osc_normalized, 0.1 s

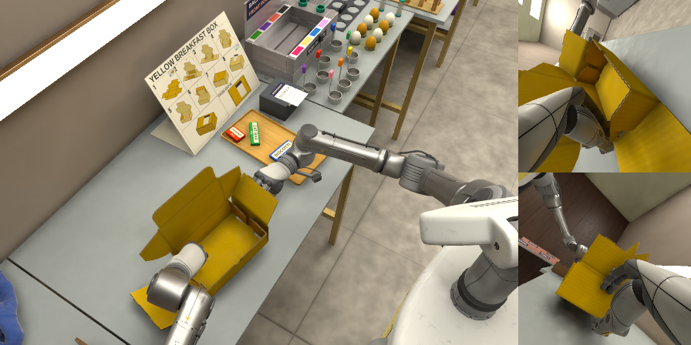R 606 -113 878, 1 78 -63, 6 62 78, 54, tips 13 15 134, 26 86 135, 7 86 135, -11 44 71. L 633 130 849, 50 -4 -86, -7 99 -9, 0, tips 18 -42 122, 20 -56 123, 7 -49 67, -11 -47 60. Base. Camera 108 433 1969, 41 -47 -78, -75 -66 0

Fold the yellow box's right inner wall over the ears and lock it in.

[-0.002, 0.057, 0.004, -0.018, 0.001, 0.001, -0.08, 0.000, 0.000, 0.000, 0.000, 0.000, 0.000, 0.006, 0.004, 0.005, 0.000, 0.000, 0.000, -0.002, -0.002, 0.002, 0.000, 0.000, 0.000, 1.00, 0.000, 0.000, 0.000, 0.000, 0.000, 0.000, 0.000, 0.000, 0.000, 0.000, 0.000, 0.000, 0.000, 0.000, 0.000]
